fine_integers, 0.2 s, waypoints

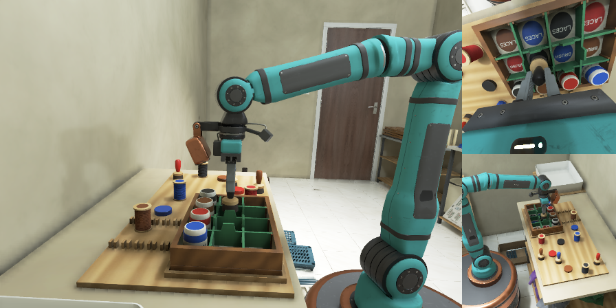R 554 26 141, 0 0 -100, 12 99 0, 23. Camera 619 707 366, -9 -97 -21, -100 9 3
55403,2614,14124,-1929,-31318,-47,2271

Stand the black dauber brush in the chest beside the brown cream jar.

55396,2633,11392,-1932,-31341,-35,1715
